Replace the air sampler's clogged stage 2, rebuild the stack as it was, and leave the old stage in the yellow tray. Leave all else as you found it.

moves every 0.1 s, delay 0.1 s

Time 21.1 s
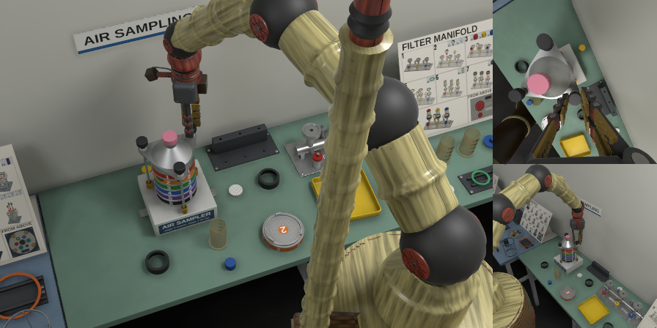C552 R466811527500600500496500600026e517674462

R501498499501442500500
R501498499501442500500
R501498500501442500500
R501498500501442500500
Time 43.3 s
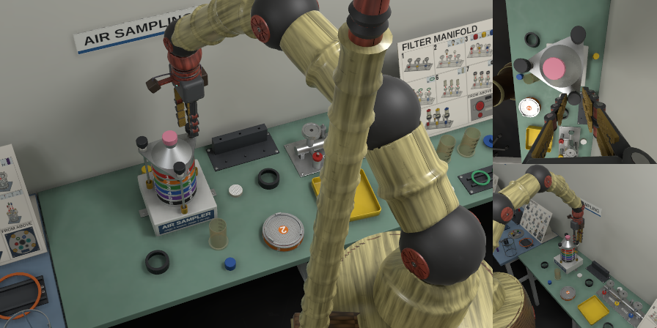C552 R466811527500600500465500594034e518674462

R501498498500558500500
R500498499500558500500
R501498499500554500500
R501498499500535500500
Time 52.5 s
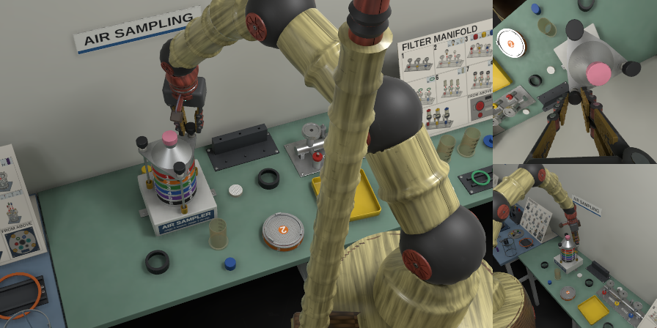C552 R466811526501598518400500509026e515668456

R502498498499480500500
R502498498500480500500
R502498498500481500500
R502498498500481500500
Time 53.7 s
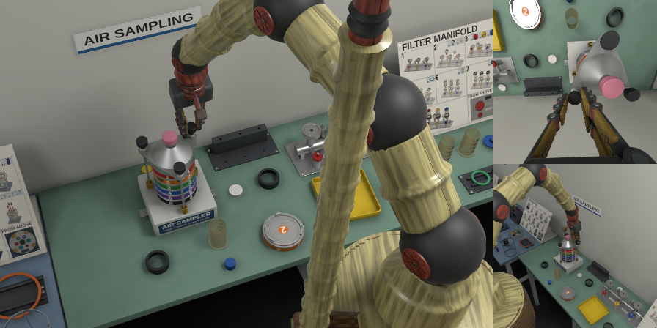C552 R467811526494598516406500465026e518666457

R502466498
R502462498
R501459499
R501459500
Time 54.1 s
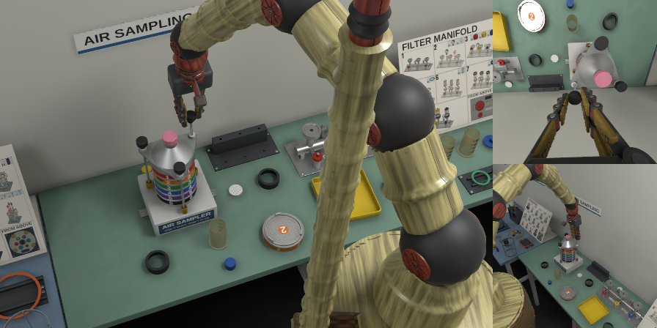C552 R467797526494598516406500465026e521659454

R501460500
R501460499
R501460499
R501459499
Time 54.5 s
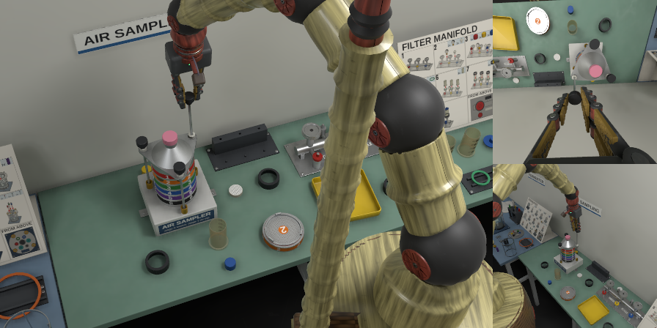C552 R467781526494598516406500465026e525650449

R502459499
R503460500
R507467505
R513478512
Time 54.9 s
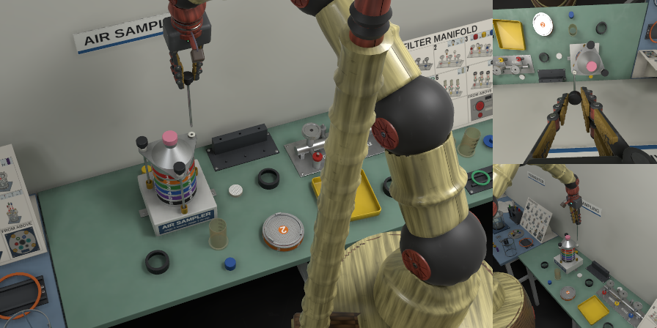C552 R467765526494598516406500465026e529643444

R522497519
R528513525
R532524528
R533526530
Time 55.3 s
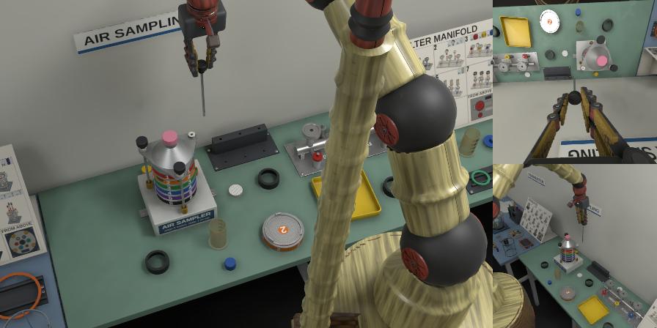C552 R476766535494599515406500465026e533643448

R533528530
R533529529
R533529529
R534529528
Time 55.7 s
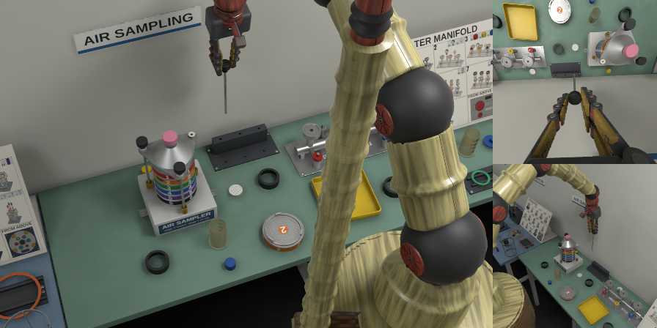C552 R491781550494599515406499465026e537653461

R534528529
R533528530
R531528529
R529529526
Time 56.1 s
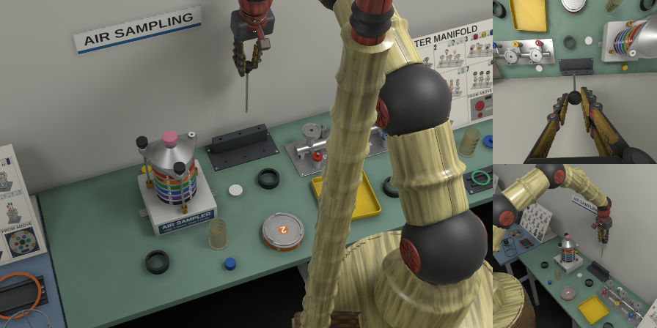C552 R503792561494599515406499465026e541661469

R520530517
R511529507
R504523500501500499500
R501514499
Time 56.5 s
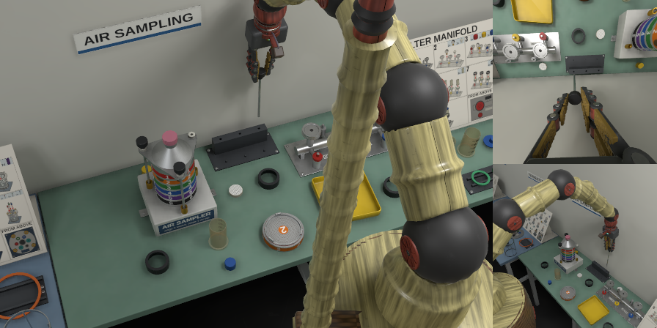C552 R510805568494599515406499465026e544672477

R500506498
R501500499
hold
hold
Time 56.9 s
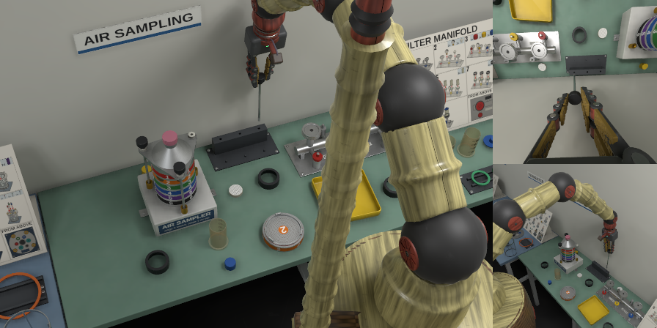C552 R510808568494599516406500465026e543675478

hold
hold
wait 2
R501504498
R502511498501500501500
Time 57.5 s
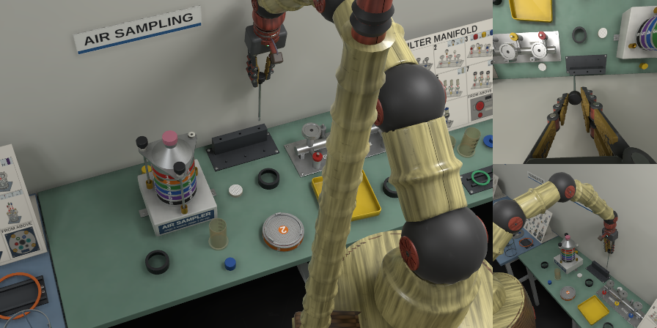C552 R510808568494599516406500465026e543675478

R502515498
R502513499
R501510499
R501508498
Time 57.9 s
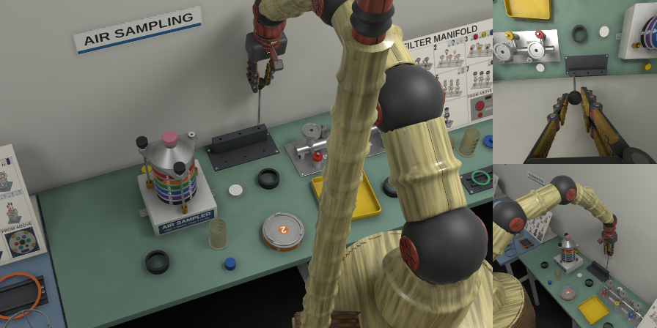C552 R510815568494598516406500465026e543679479

R501506498
R501505498
R501502499
hold
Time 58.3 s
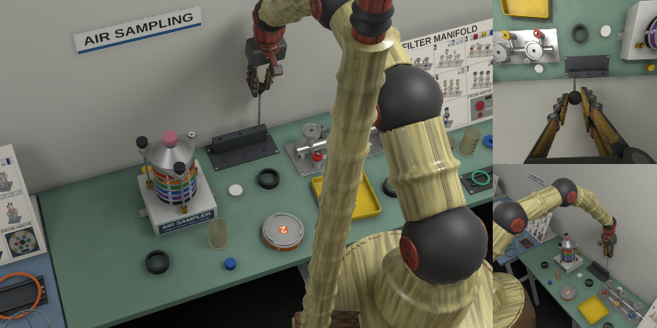C552 R510818568494598517406500465026e543681480

hold
hold
R501505498
R501513498
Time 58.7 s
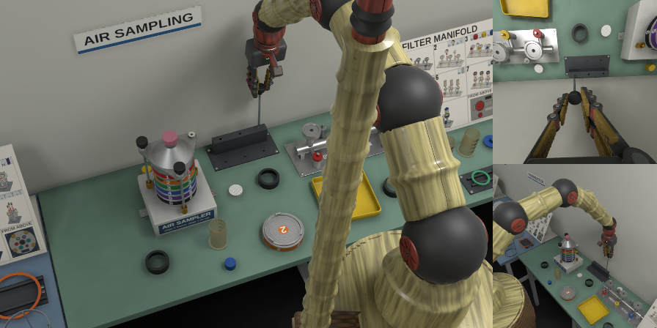C552 R510818568494598517406500465026e543681480

R501519499
R501518499
R502514499
R502508498
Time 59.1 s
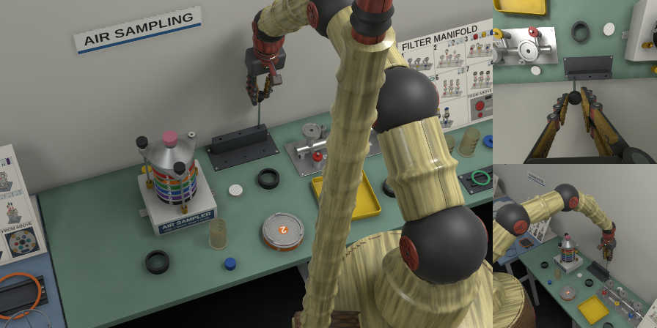C552 R510827568494598516406500465026e542686482

R501502498
hold
R501497499
hold
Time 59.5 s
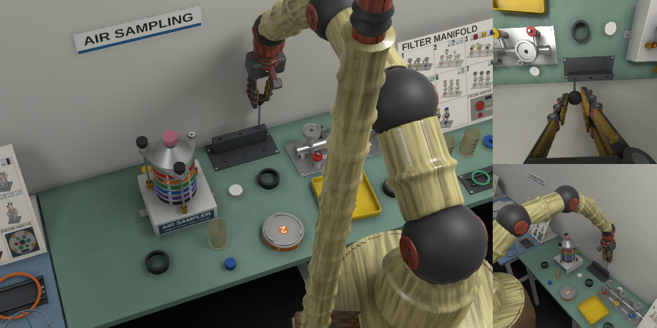C552 R510828568494598517406500465026e542688482

R501498499500500500513
hold
R501498499
hold
hold
